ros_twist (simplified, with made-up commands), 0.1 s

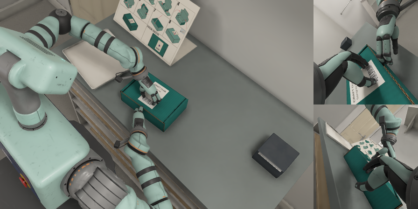R 378 -8 43, 40 36 -85, 63 57 53, 40, tips 13 13 104, 18 66 105, 4 65 105. L 453 12 83, 1 0 -100, -16 99 -1, 41, tips 12 -13 105, 18 -65 105, 3 -66 105. Base. Camera -15 -462 1110, 39 36 -85, 72 -69 4

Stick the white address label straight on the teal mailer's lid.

right_twist: {linear: {x: 0.000, y: 0.000, z: 0.000}, angular: {x: 0.00, y: 0.00, z: 0.00}}
right_gripper: {position: 0.040}
right_thumb: {thumb_x: 0.000, thumb_y: 0.000, thumb_z: 0.000}
right_index: {index_x: 0.000, index_y: 0.000, index_z: 0.000}
right_middle: {middle_x: 0.000, middle_y: 0.000, middle_z: 0.000}
left_twist: {linear: {x: -0.008, y: 0.000, z: 0.018}, angular: {x: 0.00, y: 0.00, z: 0.00}}
left_gripper: {position: 0.041}
left_thumb: {thumb_x: 0.000, thumb_y: 0.000, thumb_z: 0.000}
left_index: {index_x: 0.000, index_y: 0.000, index_z: 0.000}
left_middle: {middle_x: 0.000, middle_y: 0.000, middle_z: 0.000}
cmd_vel: {linear: {x: 0.000, y: 0.000}, angular: {z: 0.00}}
